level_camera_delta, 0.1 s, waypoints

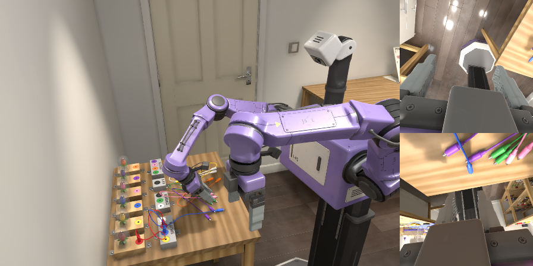R -6 775 918, 59 80 11, -19 0 98, 36. L 78 500 535, 0 100 0, -36 0 93, 94. Base. Camera 882, -3 47 88, 100 6 0

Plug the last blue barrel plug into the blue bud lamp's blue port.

R526556521508501460500 L500500500 B500500500
